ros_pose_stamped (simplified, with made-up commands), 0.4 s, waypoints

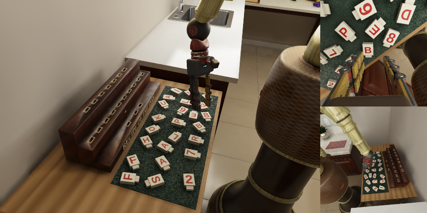R 363 247 107, -29 12 -95, -38 -92 -1, 46. Camera 76 970 645, 45 -67 -60, -81 -59 5
pose: {position: {x: 0.3632, y: 0.2471, z: 0.1071}, orientation: {x: -0.969, y: 0.193, z: 0.154, w: 0.034}}
gripper: {position: 0.0460}

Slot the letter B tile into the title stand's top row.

pose: {position: {x: 0.3552, y: 0.2614, z: 0.0825}, orientation: {x: -0.963, y: 0.208, z: 0.166, w: 0.035}}
